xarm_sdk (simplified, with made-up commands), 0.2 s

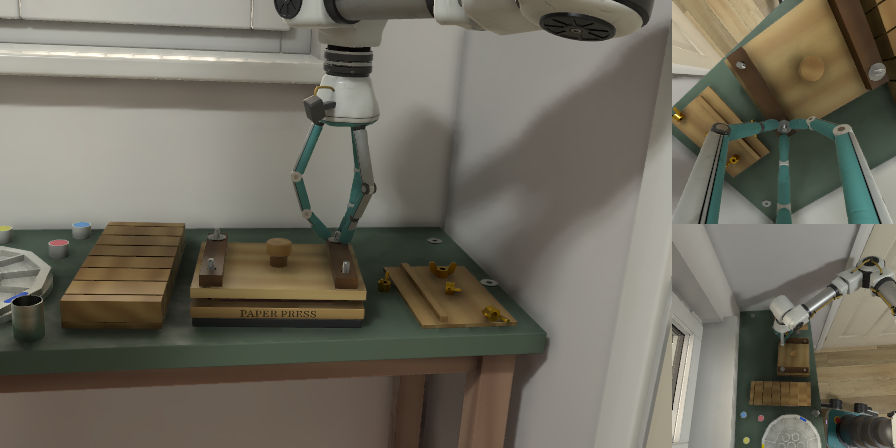R 481 -366 76, 0 0 -100, 82 57 0, 18, tips 0 -16 199, 13 8 199, -13 7 199. Base. Camera -451 -380 380, 95 2 -30, 4 -100 5
arm.set_servo_cartesian([481.4, -365.8, 75.8, 179.7, 0.0, 124.7])
arm.set_gripper_position(88)
arm.move_thumb(0.0, -15.9, 199.1)
arm.move_index(13.3, 7.8, 199.1)
arm.move_middle(-13.0, 7.4, 199.2)
base.move(0.0, 0.0, 0.0)

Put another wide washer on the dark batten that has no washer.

arm.set_servo_cartesian([481.5, -365.9, 75.9, 179.7, 0.0, 124.7])
arm.set_gripper_position(123)
arm.move_thumb(0.0, -19.0, 199.0)
arm.move_index(16.5, 9.3, 199.1)
arm.move_middle(-17.4, 9.9, 199.8)
base.move(-0.1, 0.1, 0.0)
